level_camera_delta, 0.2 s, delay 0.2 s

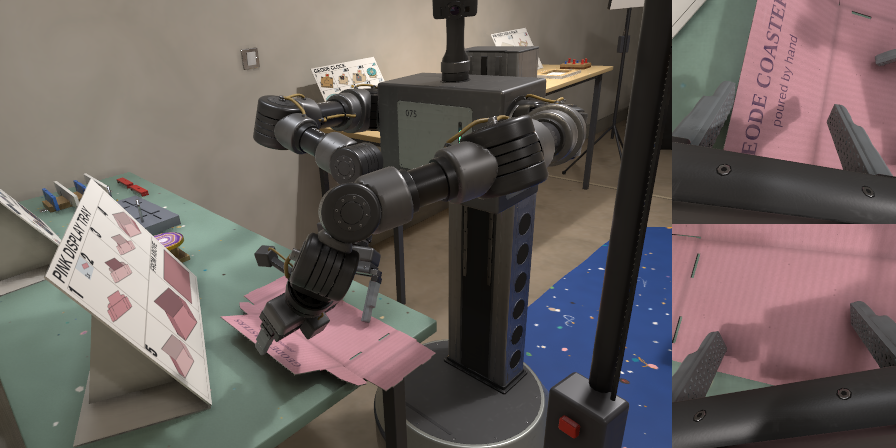R -45 516 780, -29 75 -59, -89 0 45, 110. L -124 476 666, -39 80 46, 74 -2 67, 82. Base. Camera 533, -4 40 91, 100 9 0

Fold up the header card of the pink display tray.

R499511500502500499501 L489535491502501498498 B500500500
